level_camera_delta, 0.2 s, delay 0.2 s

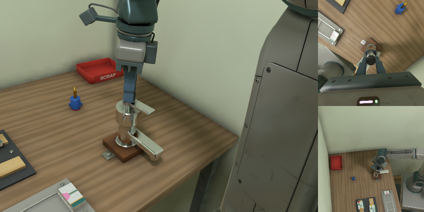R -26 301 503, -1 100 0, 4 0 100, 25. Camera 452, 6 54 84, 99 -12 0

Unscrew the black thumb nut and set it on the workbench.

R501497500501402500475
